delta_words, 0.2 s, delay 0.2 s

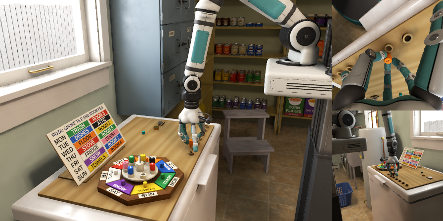R 101 523 1138, 1 100 0, -97 0 24, 18, tips 0 -16 147, 113 -37 129, 11 14 147, -10 14 147, -111 -36 131. Base. Camera 568, 0 32 95, 100 1 0

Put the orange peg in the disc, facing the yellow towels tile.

R up 2 close 18t500510496i496501504m495493497r505492496l501501501
